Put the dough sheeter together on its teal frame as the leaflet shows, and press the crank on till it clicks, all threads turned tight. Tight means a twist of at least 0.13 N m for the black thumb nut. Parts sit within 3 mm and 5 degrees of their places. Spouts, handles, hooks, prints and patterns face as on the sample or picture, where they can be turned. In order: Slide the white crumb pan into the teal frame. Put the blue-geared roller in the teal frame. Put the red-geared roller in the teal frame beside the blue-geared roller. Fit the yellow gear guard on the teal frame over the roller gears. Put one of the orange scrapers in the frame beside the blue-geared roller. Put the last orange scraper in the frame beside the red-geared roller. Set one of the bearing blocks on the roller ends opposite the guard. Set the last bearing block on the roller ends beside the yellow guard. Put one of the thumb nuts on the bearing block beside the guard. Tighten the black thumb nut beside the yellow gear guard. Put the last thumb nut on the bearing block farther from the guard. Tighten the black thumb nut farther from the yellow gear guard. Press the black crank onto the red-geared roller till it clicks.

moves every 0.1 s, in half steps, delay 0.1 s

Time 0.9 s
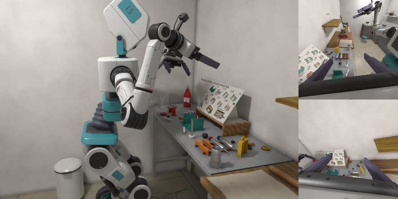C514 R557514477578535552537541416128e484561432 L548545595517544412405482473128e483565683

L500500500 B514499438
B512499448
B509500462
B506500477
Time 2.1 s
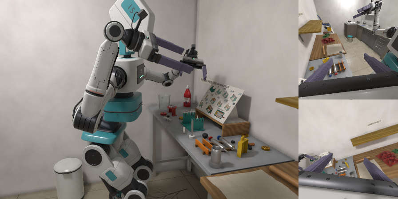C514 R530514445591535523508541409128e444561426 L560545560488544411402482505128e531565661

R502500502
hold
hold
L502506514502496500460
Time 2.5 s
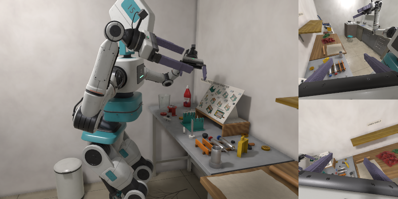C514 R531514446591535524508541409128e445561426 L560545560488544411402482505128e530565662

L501512530506492500460
L502522556512488502460
L503532580516482503500
L503536594518478503500
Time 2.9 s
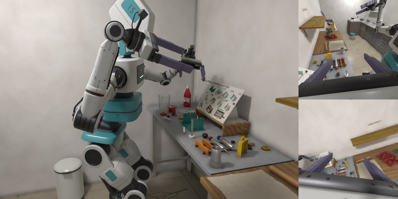C514 R531514446591535524508541409128e445561426 L561550572496551414402482493128e523564671

L503538598520478503500
L504542600520478503500
L507544598518478503500
L509546596518478503460
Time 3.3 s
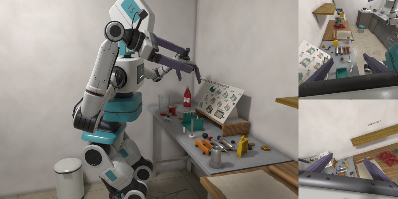C514 R531514446591535524508541409128e445561426 L562558594510562422405482474102e506558686

L511550592518478503460
L517552587516480503461
L519554583514482502500
L523560581514482500500e431372518
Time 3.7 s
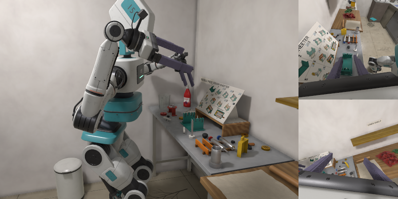C514 R531514446591535524508541409128e445561426 L565568611519570431410484459045e493548693

L525564579514480498500
L531566579512480498500
L533572575510482500500
L535574573510484500500
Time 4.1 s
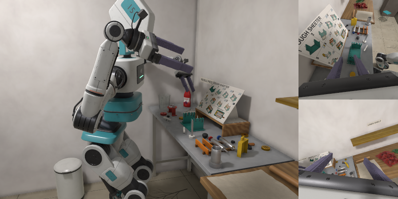C514 R531514446591535524508541409128e445561426 L571582628528576441417489446045e482527695

L536574571510484500500
L536574571510484498500
L536574571510482498500
L536574571510482498500
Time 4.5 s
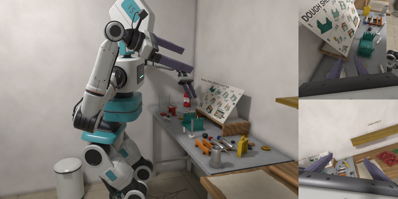C514 R531514446591535524508541409128e445561426 L579599644535579450424493436045e484530695

L534572569510484498500
L530564563510486500500
L526554553508486500500
L519538537506490498500
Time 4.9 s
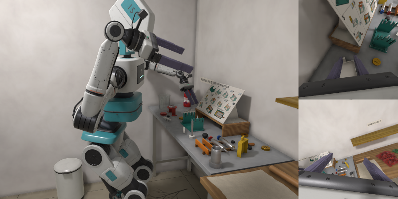C514 R531514446591535524508541409128e445561426 L586614658540582460432498427045e487538695

L511524524504494498500
L506510512
hold
hold
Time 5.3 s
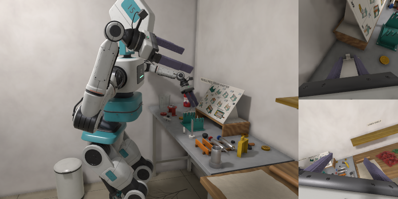C514 R531514446591535524508541409128e445561426 L589618663542583463434500425045e488542695

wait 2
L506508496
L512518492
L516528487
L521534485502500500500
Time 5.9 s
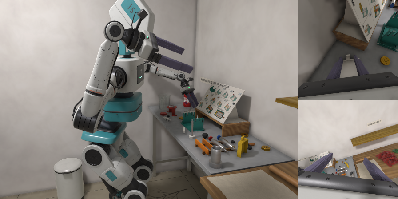C514 R531514446591535524508541409128e445561426 L590620662542583463434500425045e489545694

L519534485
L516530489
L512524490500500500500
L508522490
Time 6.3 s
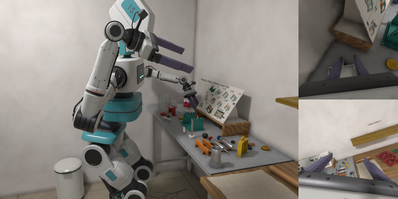C514 R531514446591535524508541409128e445561426 L594627659542583464434500425045e493554692

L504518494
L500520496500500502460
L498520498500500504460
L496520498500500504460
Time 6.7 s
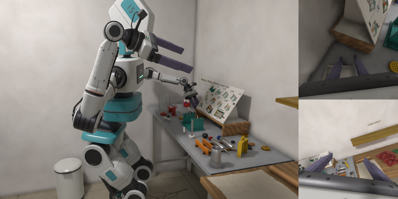C514 R530514445591535524508541409128e445561426 L596628657544582464434502425045e494557691

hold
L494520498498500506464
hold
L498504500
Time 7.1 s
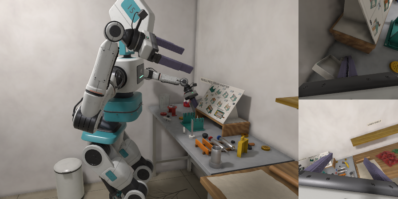C514 R531514446591535524508541409128e445561426 L595630657542583464434500425000e494558691

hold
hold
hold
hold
